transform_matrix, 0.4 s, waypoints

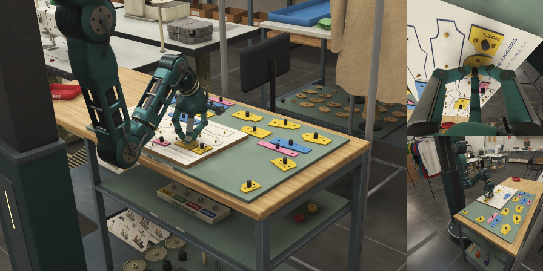R 386 66 51, -7 17 -98, -98 15 10, 15, tips 0 -17 152, 13 8 152, -14 8 152. Base. Camera -480 -1097 725, 56 71 -42, 77 -64 -5
matrix: -0.166 -0.983 -0.073 0.386 -0.974 0.152 0.167 0.066 -0.153 0.099 -0.983 0.051; gripper: 0.015; thumb: 0.000 -0.017 0.152; index: 0.013 0.008 0.152; middle: -0.014 0.008 0.152
base: 0.000 0.000 0.000

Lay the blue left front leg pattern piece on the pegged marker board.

matrix: -0.260 -0.964 -0.057 0.398 -0.954 0.247 0.169 0.055 -0.149 0.098 -0.984 0.069; gripper: 0.023; thumb: 0.000 -0.018 0.152; index: 0.017 0.009 0.153; middle: -0.017 0.010 0.152
base: 0.000 0.000 0.001
